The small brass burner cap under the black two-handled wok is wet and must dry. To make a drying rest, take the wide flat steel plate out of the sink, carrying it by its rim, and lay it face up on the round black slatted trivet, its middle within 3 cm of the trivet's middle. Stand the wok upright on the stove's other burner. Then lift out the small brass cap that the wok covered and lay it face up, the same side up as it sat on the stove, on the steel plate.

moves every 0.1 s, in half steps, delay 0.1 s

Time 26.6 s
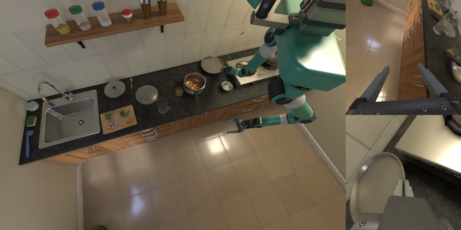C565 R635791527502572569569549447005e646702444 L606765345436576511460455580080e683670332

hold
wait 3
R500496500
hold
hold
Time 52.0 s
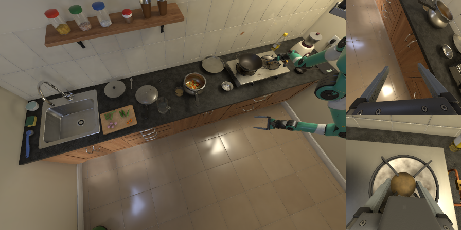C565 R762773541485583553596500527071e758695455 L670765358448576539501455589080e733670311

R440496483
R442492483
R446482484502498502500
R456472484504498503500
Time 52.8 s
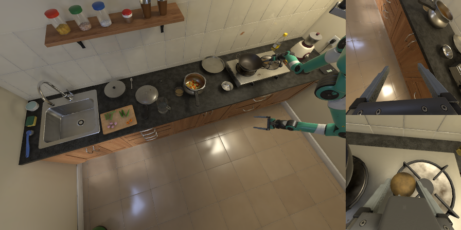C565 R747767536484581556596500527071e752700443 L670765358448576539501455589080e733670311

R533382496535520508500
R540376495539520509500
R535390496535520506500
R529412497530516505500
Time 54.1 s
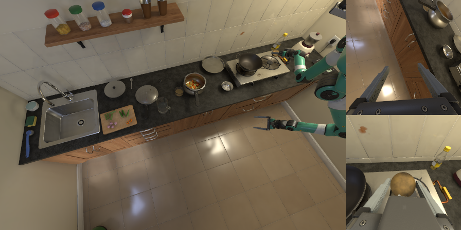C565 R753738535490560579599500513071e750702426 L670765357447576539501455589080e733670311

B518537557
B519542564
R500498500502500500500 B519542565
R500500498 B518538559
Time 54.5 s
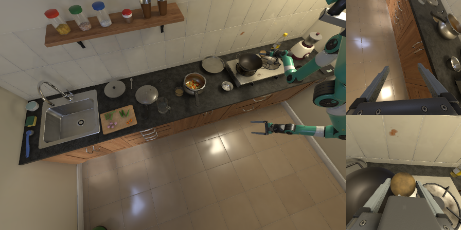C565 R715738533478561576596500528071e729702425 L660765344442576530487455588080e730670308

B515530547
B509519531
B504507514
B509498510
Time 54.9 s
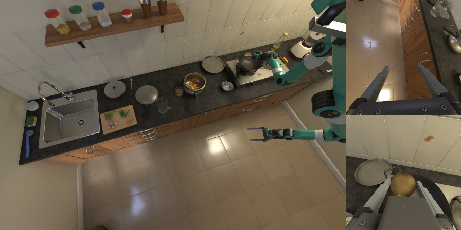C565 R680738524467560573591500541071e709702419 L653765330438576522475455586080e727670304

B521493520
B537490536
B549488548
B557487556
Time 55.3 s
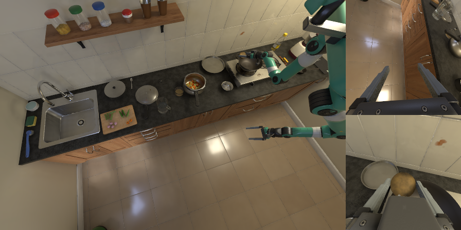C565 R665739529463560571589500547071e700702426 L649765333437576518469455584080e725670312

B559487559
B557487557
B551489550
B541491540
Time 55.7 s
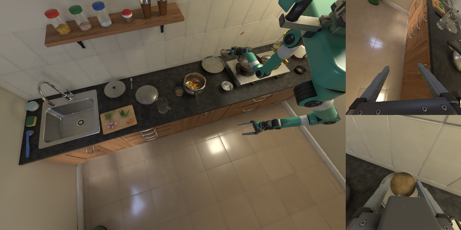C565 R618738537452560564580500560071e670702441 L635765342435576507456455578080e714670333

B527494527
B512497513
R504500499
hold
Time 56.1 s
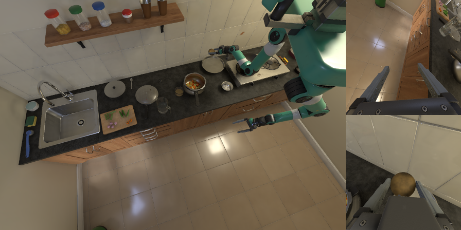C565 R593738538446560559574500567071e654702447 L627765345435576501449455573080e706670343

hold
hold
hold
R512522500496504497500
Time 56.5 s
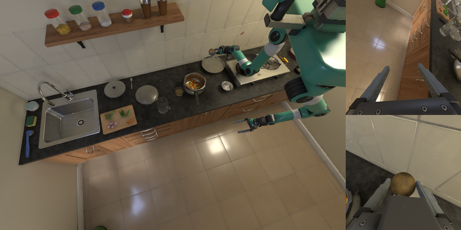C565 R594738538446560559574500567071e654702447 L628765345435576502449455574080e707670343

R528548503492510497500
R548582505489516494500
R562606507485520491500
R572624507484524489500
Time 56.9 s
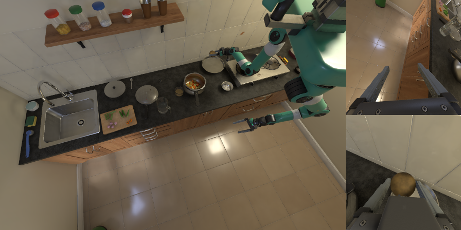C565 R598746539450563559577501563071e654702447 L628765345435576502449455574080e707670343

R576632506482526489500
R574632505480528488500
R566628504478528488500
R550622505478530486500
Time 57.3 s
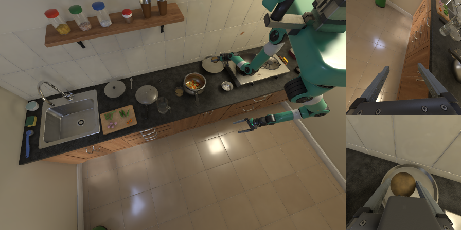C565 R610767540463572559585502552071e654702449 L628765345435576502449455574080e707670343

R536614504478532486500
R520598504480528486500
R510580502482524489500
R504556499487516494500
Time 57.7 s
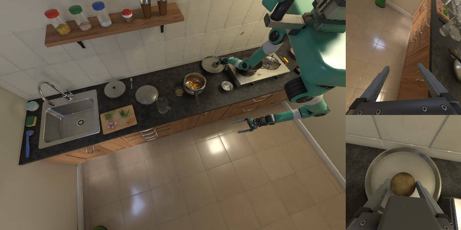C565 R615785541477580555593501537071e650701459 L628765345435576502449455574080e707670343

R502538498
R500528498
R500522500
R500516500
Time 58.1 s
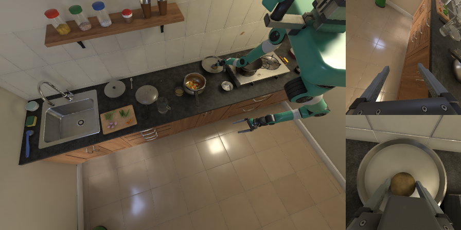C565 R616791540482583552595500532071e645698467 L628765345435576502449455574080e707670343

hold
hold
hold
hold
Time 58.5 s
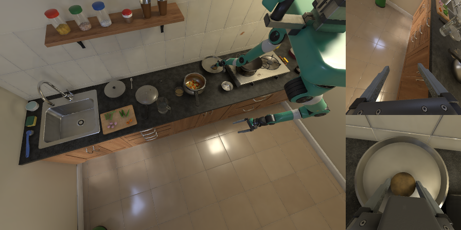C565 R616793541482583553595500532071e644697470 L628765345435576502449455574080e707670343

hold
R500502500498500500510
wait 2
R498500500500500500500
R501490496
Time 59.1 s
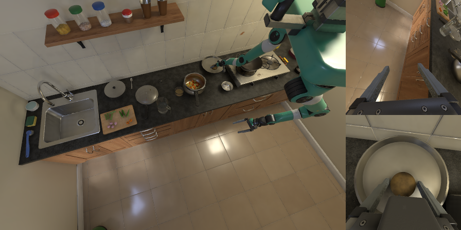C565 R616793541482584552595500532080e644697470 L628765345435576502449455574080e707670343

R501472492
R505454485502500500500
R508438477508500503500
R511426463515500505500
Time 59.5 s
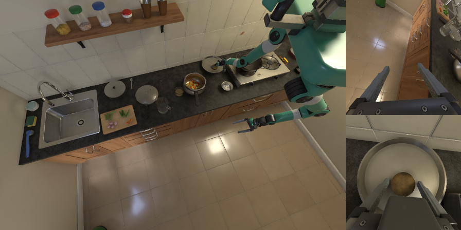C565 R616790540482583552595500532080e646699465 L628765345435576501449455574080e707670343

R517412450523500508500
R519402442531500510500
R521398439533500510500
R518406444531500510500
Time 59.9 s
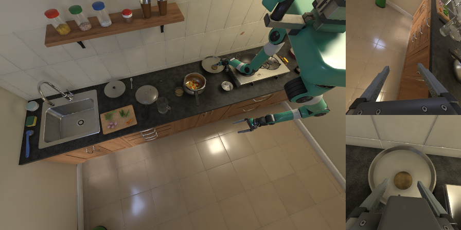C565 R618777533480577560595500532080e654703447 L628765345435576501449455574080e707670343

R516422454527500509500
R510446469519498507500
R505470483
hold
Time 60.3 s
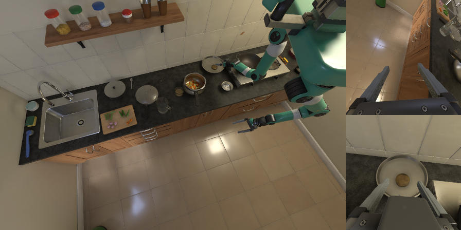C565 R621764525476567570595500532080e662701431 L628765345435576501449455574080e707670343

hold
hold
hold
hold
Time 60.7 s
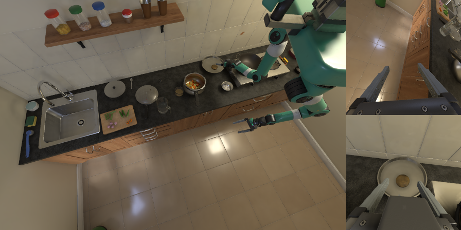C565 R621763524475565572595500533080e663701430 L628765345435576502449455574080e707670343

hold
R502500500
hold
hold
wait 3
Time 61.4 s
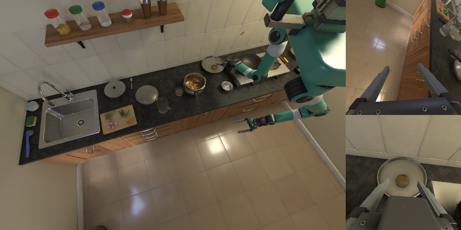C565 R621763524475565572595500533080e663701429 L628765345435576502449455574080e707670343

hold
hold
hold
hold
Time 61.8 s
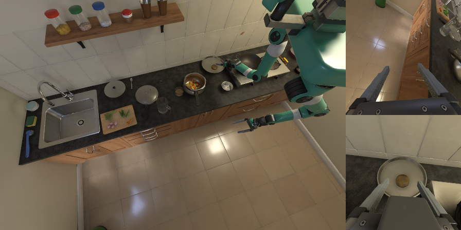C565 R621763524475565572595500533080e663701429 L628765345435576502449455574080e707670343

hold
hold
hold
hold
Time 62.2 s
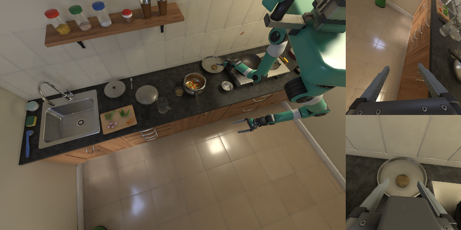C565 R621763524475565572595500533080e663701429 L628765345435576502449455574080e707670343

done
